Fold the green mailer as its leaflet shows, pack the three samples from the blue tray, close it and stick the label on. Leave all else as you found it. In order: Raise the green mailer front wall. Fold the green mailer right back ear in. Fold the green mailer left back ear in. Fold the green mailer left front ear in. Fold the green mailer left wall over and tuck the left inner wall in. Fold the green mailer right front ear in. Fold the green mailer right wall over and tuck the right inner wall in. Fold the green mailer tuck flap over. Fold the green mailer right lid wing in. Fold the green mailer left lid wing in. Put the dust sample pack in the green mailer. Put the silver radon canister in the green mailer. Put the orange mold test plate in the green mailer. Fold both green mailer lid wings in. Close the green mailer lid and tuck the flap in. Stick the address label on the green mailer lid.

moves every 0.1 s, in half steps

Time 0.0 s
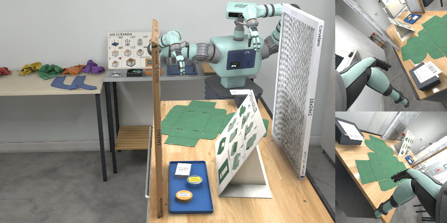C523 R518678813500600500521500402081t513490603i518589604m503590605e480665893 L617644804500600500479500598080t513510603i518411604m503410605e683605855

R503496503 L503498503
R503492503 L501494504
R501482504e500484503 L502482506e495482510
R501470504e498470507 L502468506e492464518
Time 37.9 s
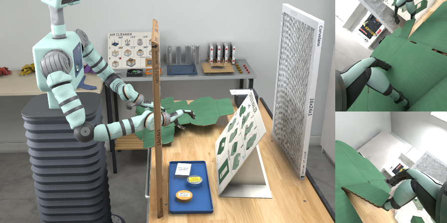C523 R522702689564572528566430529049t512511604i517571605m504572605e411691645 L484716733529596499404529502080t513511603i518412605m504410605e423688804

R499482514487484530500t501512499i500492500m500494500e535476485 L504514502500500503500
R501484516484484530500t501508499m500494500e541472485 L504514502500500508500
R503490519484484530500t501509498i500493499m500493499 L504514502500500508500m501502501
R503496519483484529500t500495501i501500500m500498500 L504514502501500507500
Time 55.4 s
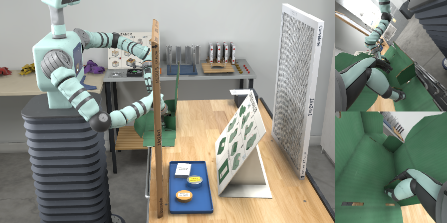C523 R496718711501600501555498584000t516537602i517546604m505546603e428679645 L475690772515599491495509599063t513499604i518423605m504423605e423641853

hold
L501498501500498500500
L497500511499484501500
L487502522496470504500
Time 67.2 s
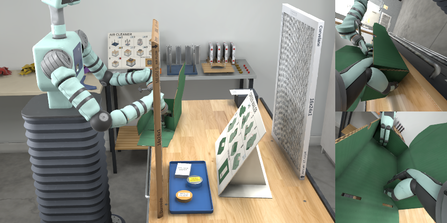C523 R496717711501600500555500583000t517536603i520546604m504545603e429679645 L490716763542591499496503600010t511472603i517451603m503448603e411689821

L500524494t504487496
hold
Li500504499
Lt504488496
Lt504489497i500503499m501500500
L500526494
Lt504490497i500502499
L500528494m499500500
hold
Lt504491497
hold
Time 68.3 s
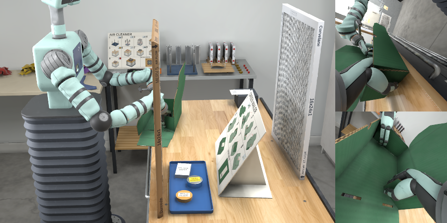C523 R496717711501600500555500583000t517536603i520546604m504545603e429679645 L490717763541591499496503600011t510473602i517451603m503447603e411689820

Lt504491498
L502524496t503493499i500501500
L502512496t501498500
L503498497502500496500t500501500i500499500m500499500
L512492492510502505500i500499500m500498500
L519490486519504515500t500499500i500501500m500500499
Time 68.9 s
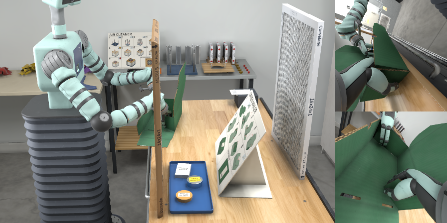C523 R497717710501600500555500583000t517536603i520547604m504545603e429679644 L491716762540592500498501600014t510475603i517449604m503446604e414688821

Rm500499500 L521488481521506521500t500500499i500501500m500499500
L522488480524506524500t500502499i500499499m500498500
Rt500523488i497487494m500499499 L522490480527506527500t501509500i500490500m500491501
L523488477530506527500t502506502i500492501m500494502
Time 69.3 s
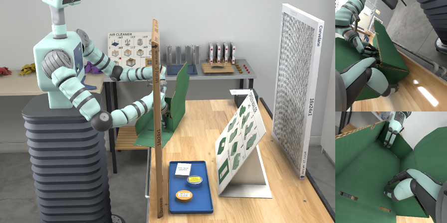C523 R497717710501600499556500583000t516534604i519545604m504544602e429679644 L495714761524596510506488599022t510479602i517446603m503442604e428680817

L521488479528504526500t503509502i500487501m500492501
L517490483524504521500t503504502i500492501m500497501
Rt500521490i499484493 L510492494516502512500i500495501m500499500
L503494500i500501500m500499500
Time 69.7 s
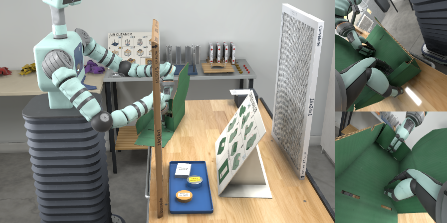C523 R497717710501600500555500583000t516536603i518547605m504544602e429679644 L499712758511597523513476596042t514489605i517434605m503435605e439671810

L498496504t499497500i500504500m501500500
L497496505t499498500i500505500
Rt499523488i496486493 L500496506i500504500
L500496506t500492499m500503499
